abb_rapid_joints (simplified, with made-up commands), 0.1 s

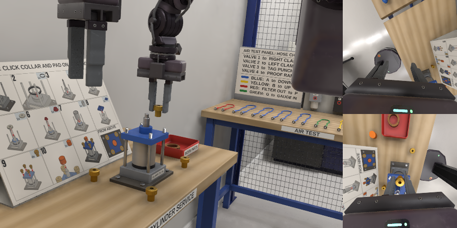R joints 117 25 -127 103 -60 18 -117, 480 -118 172, 1 0 -100, -98 -21 -1, 23. L joints 147 61 -132 127 -83 25 29, 378 276 292, 0 0 -100, 88 -48 0, 62. Torso joints 786. Base. Camera 26 678 358, 45 -87 -21, -88 -48 8
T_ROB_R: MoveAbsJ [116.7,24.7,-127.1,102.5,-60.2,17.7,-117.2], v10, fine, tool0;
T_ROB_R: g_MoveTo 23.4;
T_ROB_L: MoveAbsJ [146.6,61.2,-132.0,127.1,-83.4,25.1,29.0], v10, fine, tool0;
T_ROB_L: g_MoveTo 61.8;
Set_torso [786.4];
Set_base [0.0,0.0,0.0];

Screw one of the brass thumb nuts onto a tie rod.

T_ROB_R: MoveAbsJ [120.1,23.6,-127.8,106.8,-58.5,19.2,-134.3], v200, fine, tool0;
T_ROB_R: g_MoveTo 0.2;
